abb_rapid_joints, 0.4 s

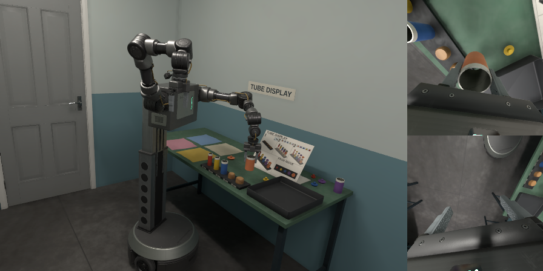R joints -6 146 8 96 -79 55 109, 388 -502 1371, 0 0 -100, 0 100 0, 110. L joints 92 6 -113 71 -69 10 85, 593 100 952, 0 0 -100, 95 32 0, 58. Torso joints 825. Base. Camera 1057 -1594 1636, -42 86 -30, 89 45 7
T_ROB_R: MoveAbsJ [-5.6,146.5,7.9,96.0,-79.1,55.4,109.0], vmax, fine, tool0;
T_ROB_R: g_MoveTo 110.0;
T_ROB_L: MoveAbsJ [92.4,6.5,-112.8,70.8,-69.3,9.6,84.5], vmax, fine, tool0;
T_ROB_L: g_MoveTo 58.4;
Set_torso [824.9];
Set_base [0.0,0.0,0.0];

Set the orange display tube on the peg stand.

T_ROB_L: MoveAbsJ [91.3,0.1,-111.2,69.2,-70.6,8.7,87.8], vmax, fine, tool0;
T_ROB_L: g_MoveTo 54.0;
